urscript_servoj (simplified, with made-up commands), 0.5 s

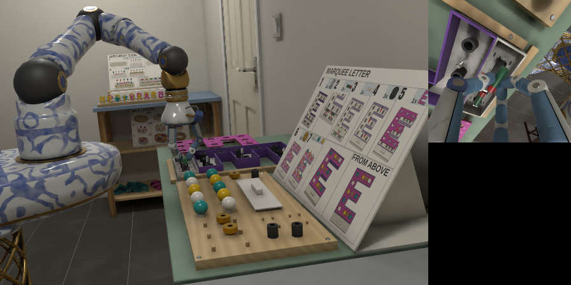R joints -54 64 -83 135 75 67 128, 373 -61 35, 0 0 -100, -91 41 0, 7, tips 0 -16 145, 6 7 142, -6 8 142. Torso joints 516. Base. Camera -128 -1035 304, 51 83 -21, 84 -54 -7
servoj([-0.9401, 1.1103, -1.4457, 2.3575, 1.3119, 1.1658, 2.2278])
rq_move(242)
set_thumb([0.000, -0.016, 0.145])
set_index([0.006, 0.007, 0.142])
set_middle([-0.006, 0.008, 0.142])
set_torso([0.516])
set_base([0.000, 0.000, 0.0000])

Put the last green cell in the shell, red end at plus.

servoj([-0.9080, 1.1110, -1.4161, 2.3479, 1.3365, 1.1662, 2.2149])
rq_move(255)
set_thumb([0.000, -0.002, 0.138])
set_index([-0.003, -0.002, 0.134])
set_middle([0.004, -0.003, 0.134])
set_base([0.000, 0.000, 0.0001])
